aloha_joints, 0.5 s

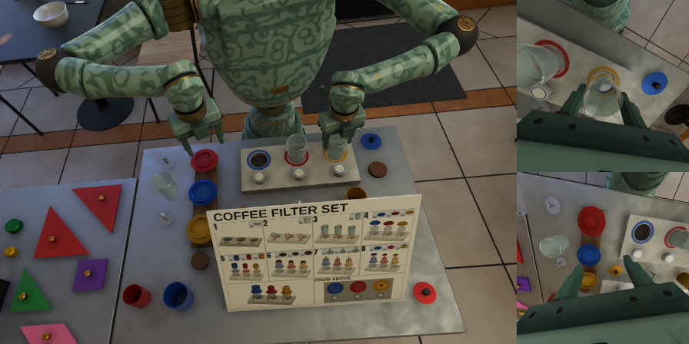R joints 98 63 -89 131 129 -112 93, 358 -250 196, 0 0 -100, -19 98 0, 72. L joints 81 33 -92 118 107 -105 119, 375 106 84, 0 0 -100, -2 100 0, 59. Torso joints 370. Base. Camera 867 -176 838, -52 5 -85, 24 97 -9
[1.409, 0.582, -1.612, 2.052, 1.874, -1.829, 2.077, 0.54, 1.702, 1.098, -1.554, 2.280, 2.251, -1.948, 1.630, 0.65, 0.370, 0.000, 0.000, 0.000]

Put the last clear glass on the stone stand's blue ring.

[1.561, 0.615, -1.564, 2.077, 2.082, -1.905, 2.057, 0.65, 1.605, 1.392, -1.520, 2.223, 2.173, -1.910, 1.258, 0.68, 0.368, 0.000, 0.000, 0.000]
